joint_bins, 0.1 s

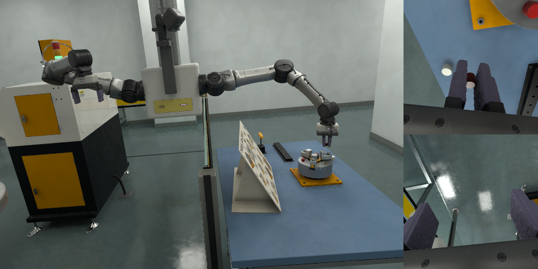R joints 145 66 -119 124 -61 98 -126, 364 -324 463, 0 0 -100, 0 -100 0, 94. L joints 42 102 -82 78 110 -55 -48, 234 767 125, 0 0 -100, -31 -95 0, 13. Torso joints 404. Base. Camera 1522 202 628, -95 -4 -30, -2 100 -9

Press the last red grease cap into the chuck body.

128 128 128 128 128 128 128 255 130 124 140 130 118 117 141 0 128 128 128 128
